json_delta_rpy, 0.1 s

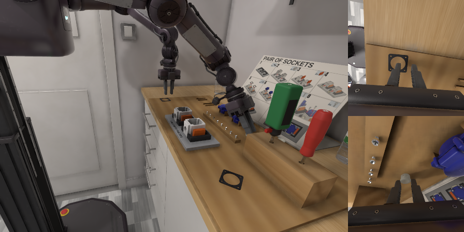R 686 -279 34, 26 -53 -81, 90 44 1, 22. L 543 181 50, 0 0 -100, 100 1 0, 23. Base. Camera 220 -673 317, 36 84 -41, 93 -37 5

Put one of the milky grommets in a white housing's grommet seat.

{"right": {"position": {"x": 0.0, "y": -0.3, "z": 10.4}, "grip": 0.00}}
